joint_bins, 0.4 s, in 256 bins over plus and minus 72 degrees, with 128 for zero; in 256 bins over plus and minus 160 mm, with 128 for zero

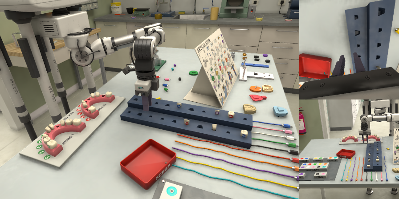R joints -37 99 81 116 -102 -95 -84, 638 -159 110, -1 1 -100, -7 100 1, 27. Torso joints 616. Base. Camera 904 -759 531, -34 79 -52, 93 37 -5

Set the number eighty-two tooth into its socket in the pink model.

129 127 132 101 132 126 157 62 128 128 128 128
